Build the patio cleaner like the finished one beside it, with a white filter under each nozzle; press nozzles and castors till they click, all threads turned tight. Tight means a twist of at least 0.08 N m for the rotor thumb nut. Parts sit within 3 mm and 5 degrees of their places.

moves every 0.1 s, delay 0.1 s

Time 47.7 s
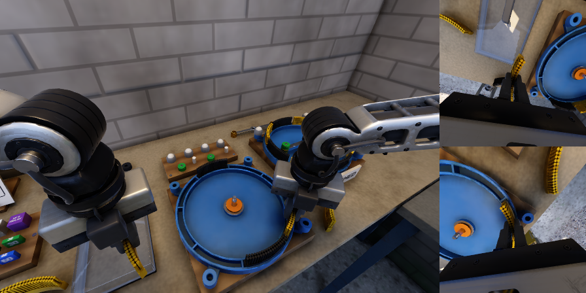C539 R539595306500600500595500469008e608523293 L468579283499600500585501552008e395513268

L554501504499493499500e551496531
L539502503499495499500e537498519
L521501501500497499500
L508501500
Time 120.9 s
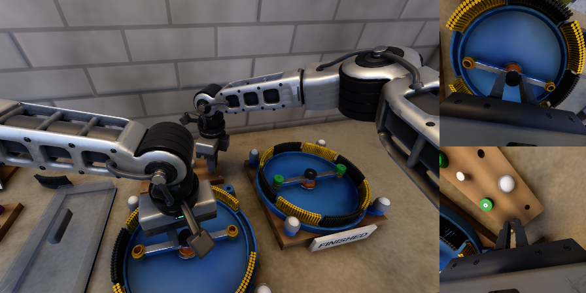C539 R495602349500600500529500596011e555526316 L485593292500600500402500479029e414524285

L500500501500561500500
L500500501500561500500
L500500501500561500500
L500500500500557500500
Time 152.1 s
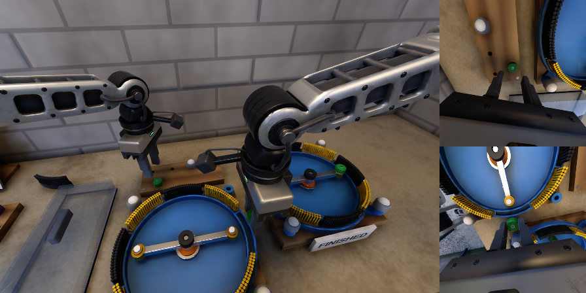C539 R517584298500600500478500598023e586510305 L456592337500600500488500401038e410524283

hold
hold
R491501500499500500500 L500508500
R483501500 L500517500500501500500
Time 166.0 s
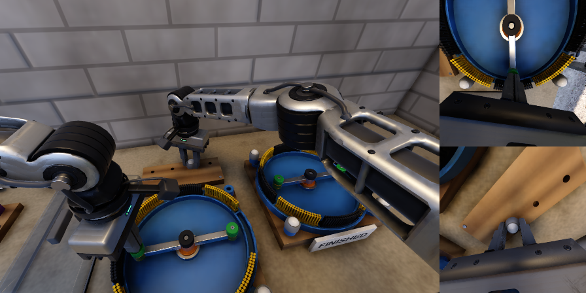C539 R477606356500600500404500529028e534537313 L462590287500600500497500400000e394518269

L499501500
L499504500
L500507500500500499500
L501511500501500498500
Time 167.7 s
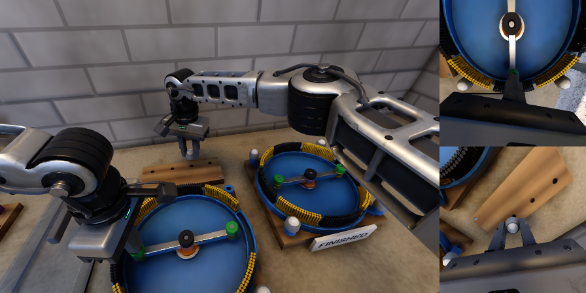C539 R479593355500600500404500529028e538529314 L462592287501600500496500400000e394519269

R538477461499504500500 L494489504
R542490455499504500500 L486486510
R543499454499504500500 L471489519
R540501457499503500500 L455495528e479501474
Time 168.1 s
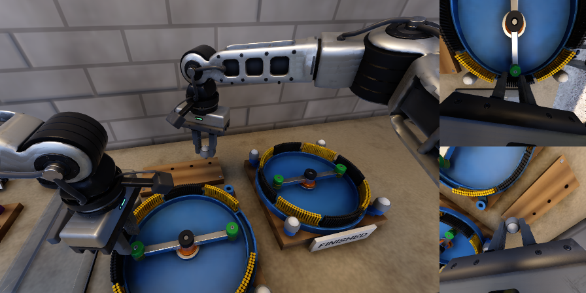C539 R493581340499600501406499534028e561518314 L459587289500600500496500400024e392517267

R529502469499502499500 L444499534500501500500
R515502484499502499500 L441500536
R506502494 L440502537500502501500
L440501538
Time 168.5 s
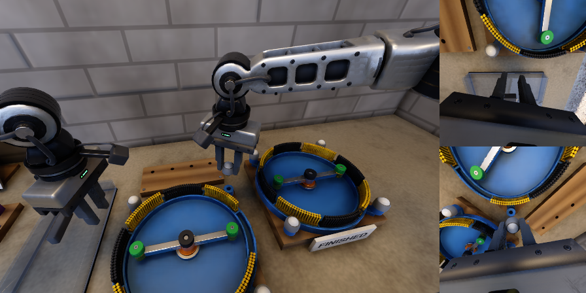C539 R506581327499600501407499537028e576516311 L437586302501600499496499400024e383520256

L440500537501501501500
L440500537501501500500
L439501538e504502508
L440501538500502501500
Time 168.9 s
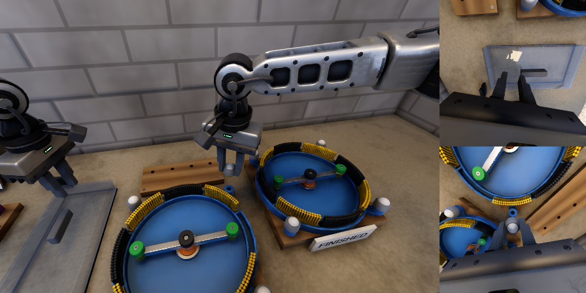C539 R506581326500600500407500538028e576516311 L412586317501600500494500400024e381523253

R500501500 L443500537
L445501535
L457506528501501501500
L475514518
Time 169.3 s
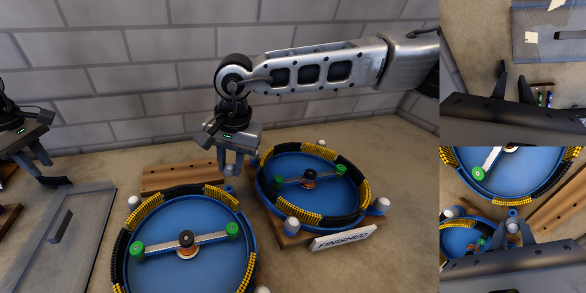C539 R506582326500600500407500537028e576516311 L387586332501600499492499400024e386525261

L489514509
hold
hold
L501500501
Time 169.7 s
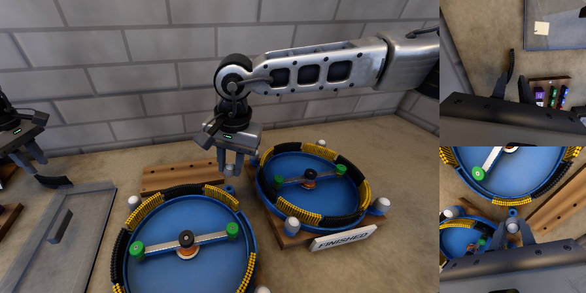C539 R506582326500600500407500537028e576516311 L379590337500600500491500400024e389528266

hold
hold
R500505500 L500505501500499500500
R500513500 L499513502500497499500
R499522499 L498525502
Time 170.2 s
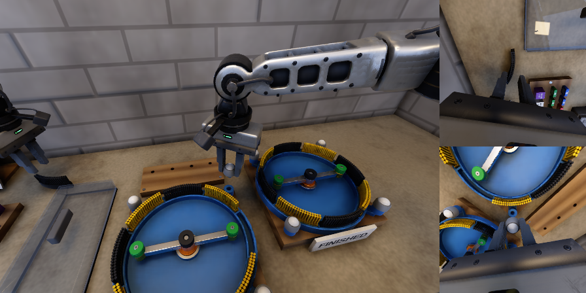C539 R506582326500600500407500538028e576516311 L379591337500600500492500400024e389528266

R499528499 L499538501
R500526500e496509503 L500536500
R500517500 L500522500
R500508500 L500508500
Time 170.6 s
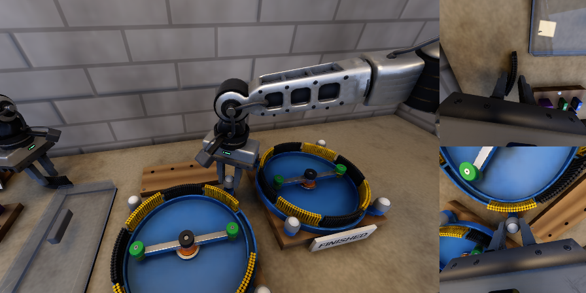C539 R506593326500600500407500537028e575521312 L379604337501600500494500400024e391535268

hold
hold
L500499500500500500476
hold
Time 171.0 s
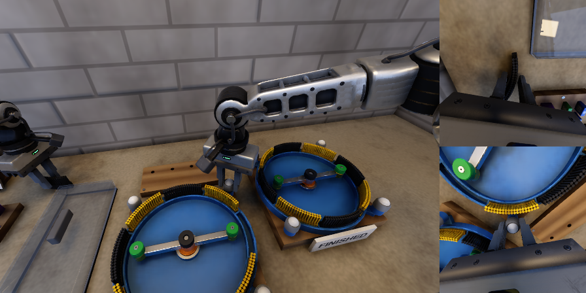C539 R506595326500600500407500537028e575522313 L379606337500600500494500400024e391536268

hold
hold
L500500500
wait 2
R500503500
R500507500
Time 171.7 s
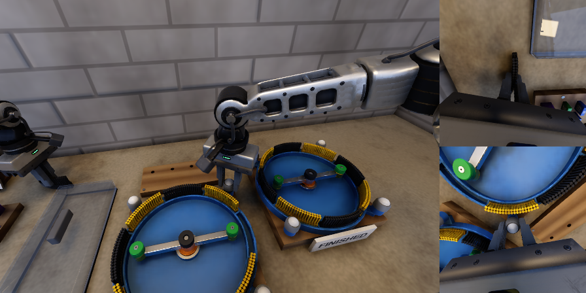C539 R506595326500600500407500537028e575522313 L379606338500600500494500400008e391536268

R500512500
R500515500
R500518500
R500521500
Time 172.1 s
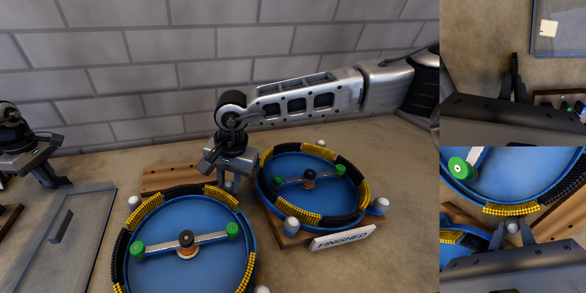C538 R506597327500600501407499537028e574523314 L379606338500600500494500400008e391536269

R501522500
hold
hold
hold
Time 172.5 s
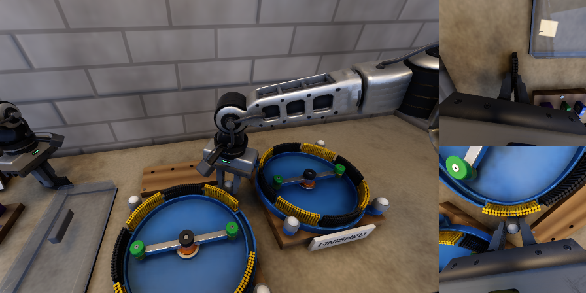C538 R506597327500600501407499538028e574523314 L379606338500600500494500400008e391536269

R500514500
R500509500
R500503500
R500499500
R500497500
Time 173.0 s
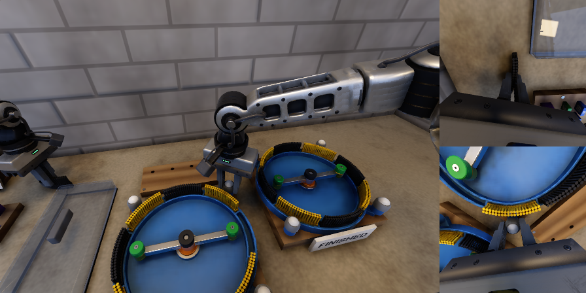C539 R506597326500600501407499538028e574523313 L379606338501600500494500400008e391536268

hold
hold
R500498500
R500499500499499500510
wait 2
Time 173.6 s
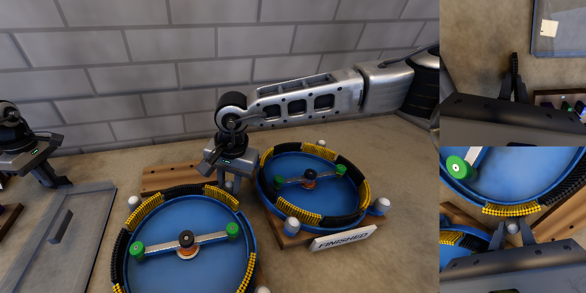C539 R506597326500600501407500537036e575523313 L379606338500600500494500400008e391536268

hold
R500500499 L500499500
R500493499 L500494500
R501484500 L501484500500499500500
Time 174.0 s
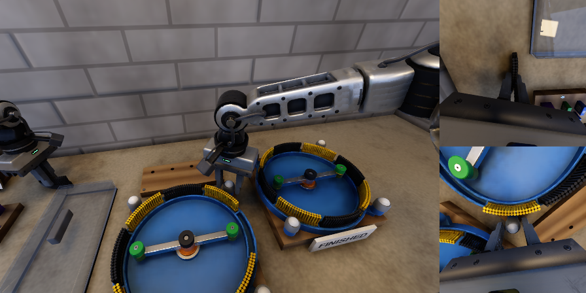C539 R506597326500600500407500537038e575523313 L379606337501600500494500400008e391536268

R506476503 L504465499500498500500
R515473506500500500532 L509448497500496500500
R533482513 L527445492500490500500
R550493520e539498483 L546455487500483500500e492471484
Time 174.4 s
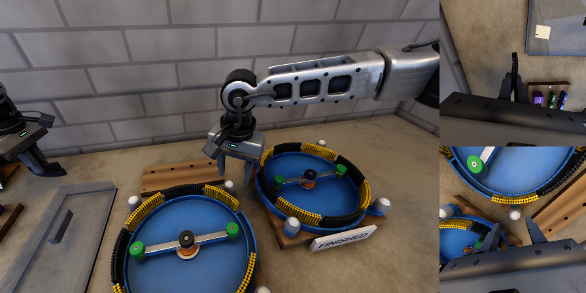C539 R510587328499600500407499537067e578519311 L382589337500600500499500400008e389529266

R562500525e542501479 L559474482500477500500
R563500526 L565490480499474500500
R556501522 L567499480499473499500
R545501518 L569501481500474499500
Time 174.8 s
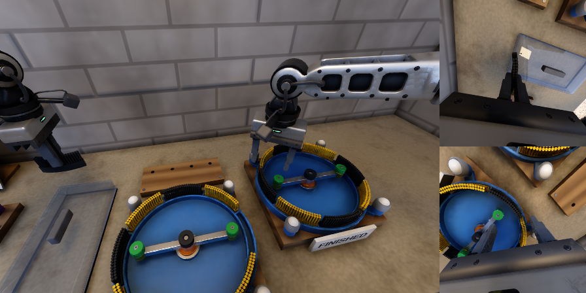C539 R535586338499600500407499537070e595520303 L407579330499600500532500405008e386520260

R527501511 L569501480500474499500
R511500505 L569501480500473499500e516488515
R502500501 L568501481500473499500
L568501480500473500500
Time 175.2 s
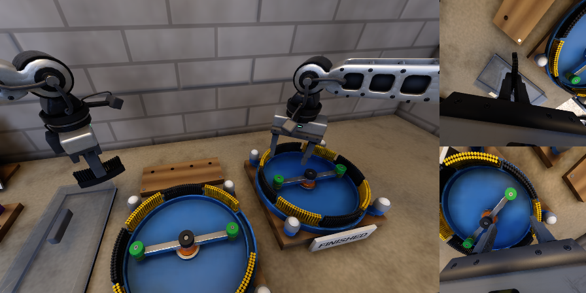C539 R545586342500600500407500537070e602522298 L436579321500600501565501424008e390516264

L568500480500473500500
L568500480500473499500
L567500481500473499500e541487525
L567500481500473499500e546486523
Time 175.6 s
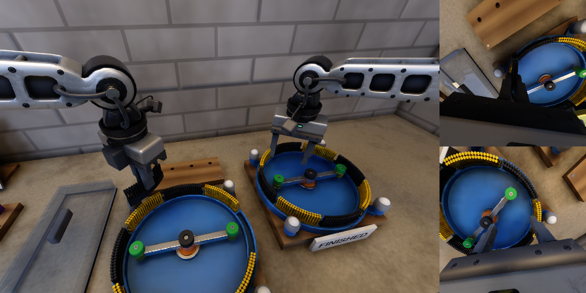C539 R545586342500600500407500537070e602522298 L465579313500600501589501455008e403511274

L567499480500473499500
L567500480500473499500
L567499481500473499500
L565500482500474500500
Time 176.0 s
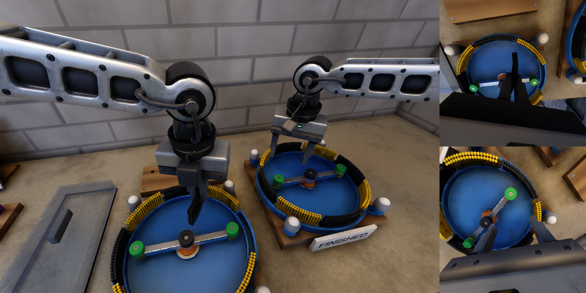C539 R545586342500600500407500537070e602522298 L494579305500600501600500492008e424506284

L554500485500478500500
L541500488500484499500
L522500494500491499500
L508500498
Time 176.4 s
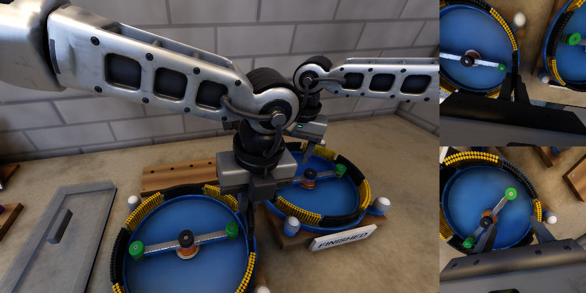C539 R545586342500600500407500537070e602522298 L515579299500600500598500520008e446504287

hold
hold
L500508500
L500518500
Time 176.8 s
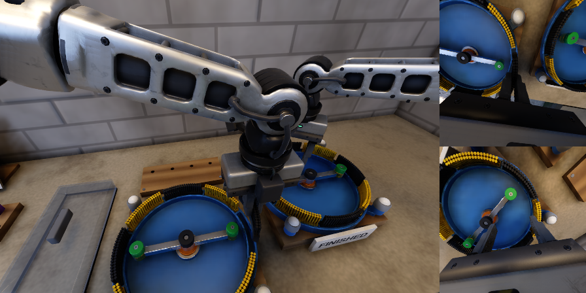C539 R545586342500600500407500537070e602522298 L516580299500600500598500521008e448504287

L500528499
L500533500
L500527500
L499516500
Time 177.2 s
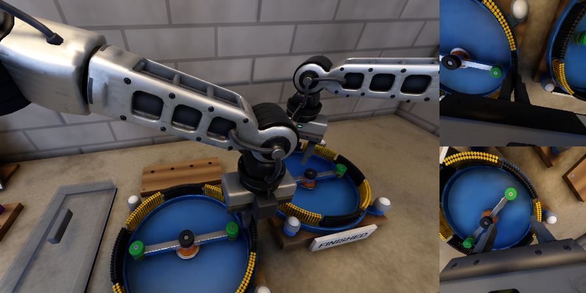C539 R545586342500600500407500537070e602522298 L516592299500600500598500521008e449509289

L500507500501500500500
hold
hold
L500500500
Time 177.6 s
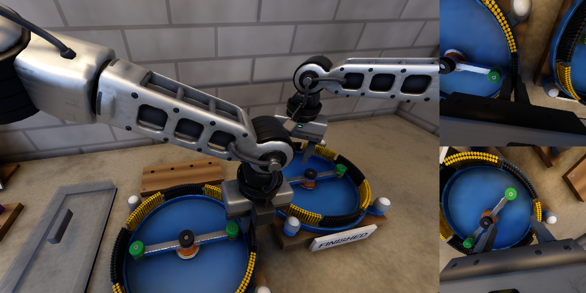C539 R545586342500600500407500537070e602522298 L516595299500600501598500521008e450511289

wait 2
L500504500
L500507500
L500506500
L500502501500500500510
L500501500500500500509
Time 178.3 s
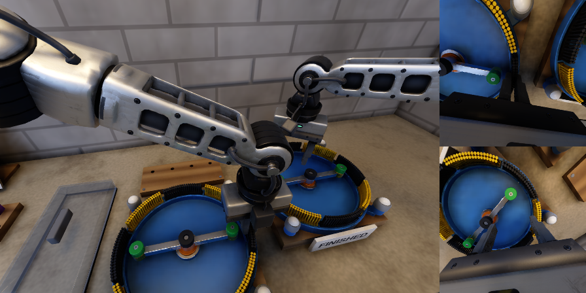C539 R545586342500600500407500537070e602522298 L516597299500600501598500521008e450512290

L500500500
hold
L500499500
L500493500
L499483500
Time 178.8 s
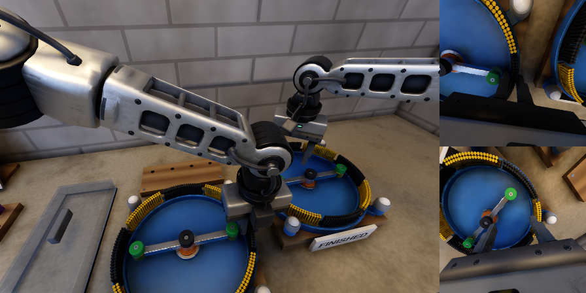C539 R545586342500600500407500537070e602522298 L516597299500600501598500521017e451512290

L493467499
L484457497500500500540
L465463495500500500540
L447478492499500500540
